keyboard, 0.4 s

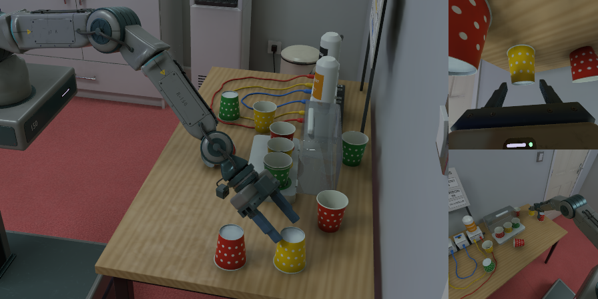R 143 763 909, 66 61 -44, 55 0 83, 69. Base. Camera 856, 1 53 85, 100 -2 0

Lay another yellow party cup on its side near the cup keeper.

> d15 f27 s9 x6
